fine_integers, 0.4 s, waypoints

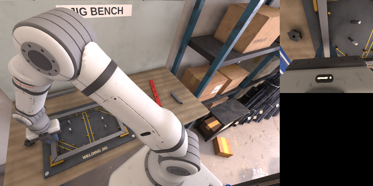R 472 306 22, -1 0 -100, -22 -97 0, 20. Base. Camera 57 222 671, 46 -51 -73, -65 -76 12
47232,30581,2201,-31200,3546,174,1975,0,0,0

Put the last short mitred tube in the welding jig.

47225,30719,1724,-31190,3547,139,0,-82,0,-1
